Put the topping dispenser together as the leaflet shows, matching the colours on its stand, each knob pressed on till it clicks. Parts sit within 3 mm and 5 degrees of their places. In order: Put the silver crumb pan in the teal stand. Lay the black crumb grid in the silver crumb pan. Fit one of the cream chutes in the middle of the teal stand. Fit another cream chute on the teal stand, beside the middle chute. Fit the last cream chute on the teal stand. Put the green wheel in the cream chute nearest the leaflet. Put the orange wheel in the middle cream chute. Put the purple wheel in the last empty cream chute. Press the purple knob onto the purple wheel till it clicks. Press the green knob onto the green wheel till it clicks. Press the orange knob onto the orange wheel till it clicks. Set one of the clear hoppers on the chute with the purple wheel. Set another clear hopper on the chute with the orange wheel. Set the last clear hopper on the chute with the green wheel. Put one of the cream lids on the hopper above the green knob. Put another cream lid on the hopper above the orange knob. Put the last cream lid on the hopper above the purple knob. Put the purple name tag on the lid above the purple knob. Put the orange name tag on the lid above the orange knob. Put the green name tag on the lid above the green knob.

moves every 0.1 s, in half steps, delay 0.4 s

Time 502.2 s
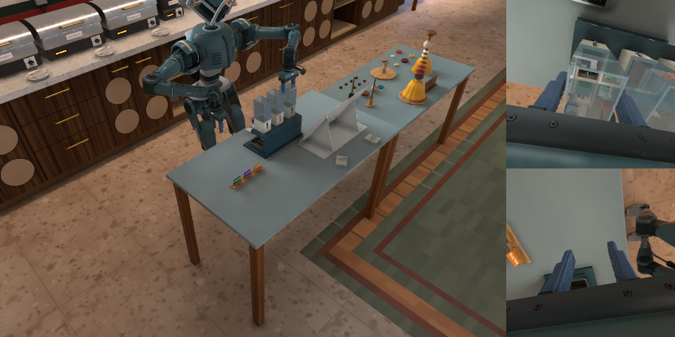C541 R450797671500600500430500572048e375728671 L545770717501600500428501431068e555717792

L498444500
L494440500500502500500
L468436505500510500500e490464498
L436442514502520500500e488462498
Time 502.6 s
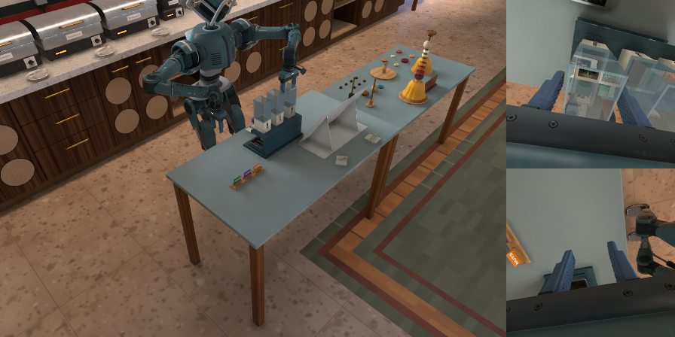C541 R450797671500600500430500572048e375728671 L545768717501600500428501431073e555717792

L409458521502530500500
L393478523500536500500
L391500525500542500500
L393520525502548500500
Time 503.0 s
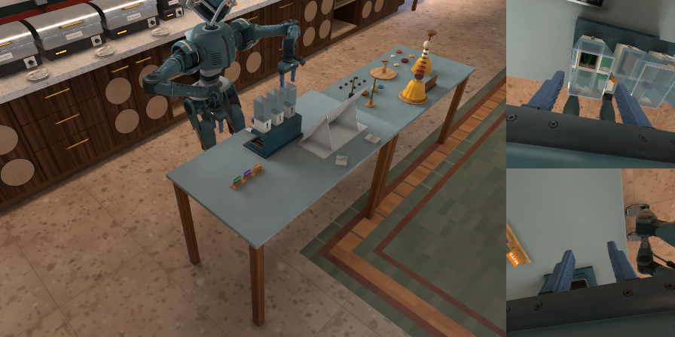C541 R450797671500600500430500572048e375728671 L543755718501600499426500433073e554710791

L407548521502550502500e493516476
L426572516500552502500e497528478
L444592514500552502500e499542478
L458600509500554502500
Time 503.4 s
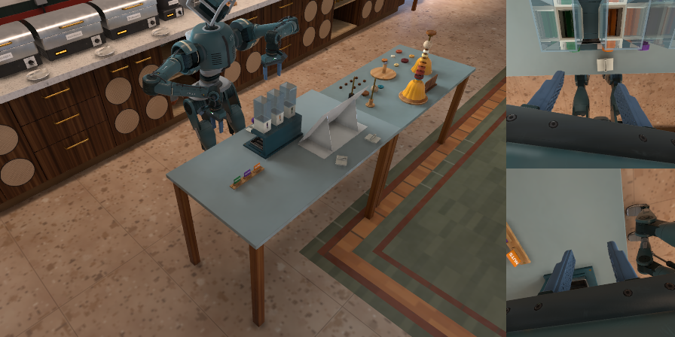C541 R450797671500600500430500572048e375728671 L521750723502600499411501455073e551707790

L468604505500554502500
L476606505500552502500
L482608505500550500500
L486608504500550500500e496554486
